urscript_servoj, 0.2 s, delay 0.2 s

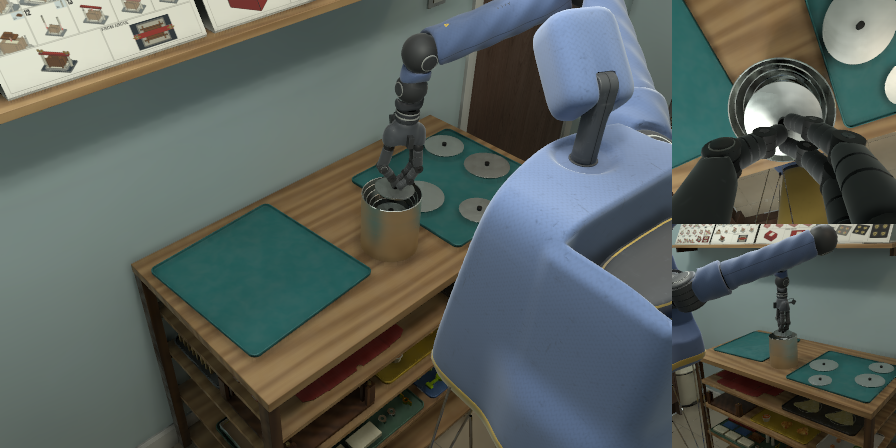R joints 115 41 -117 122 -67 10 -80, 654 -170 1062, 2 9 -100, -36 -93 -9, 0, tips 0 -7 176, 15 9 179, -15 4 177. Torso joints 766. Base. Camera -423 816 2081, 63 -46 -63, -59 -81 -1
servoj([2.0047, 0.7102, -2.0374, 2.1236, -1.1672, 0.1814, -1.3907])
rq_move(255)
set_thumb([0.000, -0.007, 0.176])
set_index([0.015, 0.009, 0.179])
set_middle([-0.015, 0.004, 0.177])
set_torso([0.766])
set_base([0.000, 0.000, 0.0000])

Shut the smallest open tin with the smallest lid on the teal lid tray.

servoj([1.9420, 0.7054, -2.0587, 2.1137, -1.1166, 0.1158, -1.4005])
set_thumb([0.000, 0.002, 0.171])
set_index([0.015, -0.001, 0.174])
set_middle([-0.015, -0.001, 0.174])
